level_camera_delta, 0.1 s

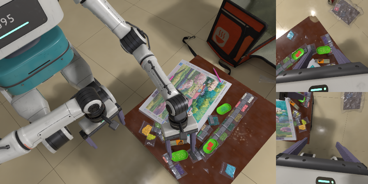R -196 770 308, 0 100 0, -75 0 -66, 128. L 87 888 265, 8 94 -33, -97 0 -25, 86. Camera 951, -9 84 54, 99 10 0

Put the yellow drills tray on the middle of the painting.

L498507498500501502500
